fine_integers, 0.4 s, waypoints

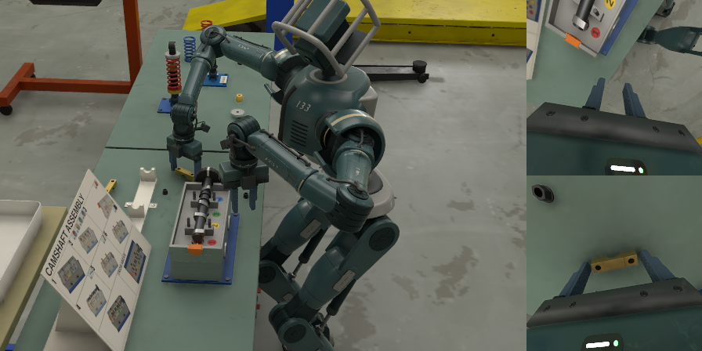R 384 -269 20, 0 0 -100, -61 80 0, 89. L 345 265 248, 0 0 -100, -100 0 0, 33. Base. Camera 727 1570 1229, -26 -79 -55, -95 30 2
38409,-26854,2037,10026,-29762,28,8899,34498,26537,24801,22217,-22157,20,3292,0,0,0

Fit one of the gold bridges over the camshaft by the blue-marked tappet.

38402,-26856,2058,10021,-29765,24,6870,34500,26541,24801,22218,-22158,23,3292,-3,1,-2
